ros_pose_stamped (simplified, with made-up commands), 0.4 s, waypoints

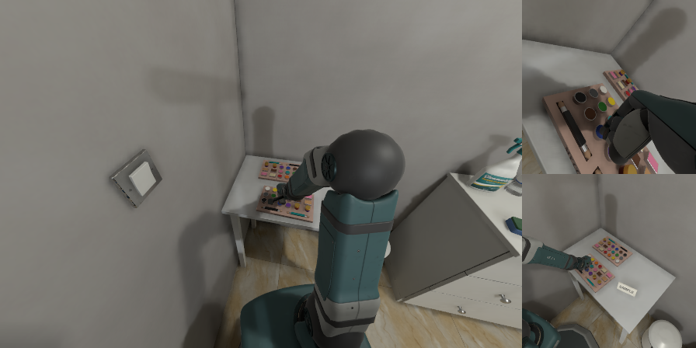R 513 -10 35, 0 0 -100, 100 -5 0, 0, tips 21 44 80, 18 46 124, 7 43 75. Base. Camera 22 160 687, 72 -11 -68, -15 -99 0
pose: {position: {x: 0.5125, y: -0.0102, z: 0.0345}, orientation: {x: 0.726, y: 0.688, z: 0.000, w: 0.001}}
gripper: {position: 0.0000}
thumb: {thumb_x: 0.0213, thumb_y: 0.0442, thumb_z: 0.0802}
index: {index_x: 0.0177, index_y: 0.0457, index_z: 0.1238}
middle: {middle_x: 0.0066, middle_y: 0.0435, middle_z: 0.0747}
base: {forward: 0.0000, left: 0.0000, turn_left: 0.000}

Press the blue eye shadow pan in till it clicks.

pose: {position: {x: 0.5119, y: -0.0097, z: 0.0120}, orientation: {x: 0.726, y: 0.688, z: -0.001, w: 0.001}}
thumb: {thumb_x: 0.0210, thumb_y: 0.0439, thumb_z: 0.0807}
index: {index_x: 0.0170, index_y: 0.0460, index_z: 0.1242}
middle: {middle_x: 0.0066, middle_y: 0.0435, middle_z: 0.0746}
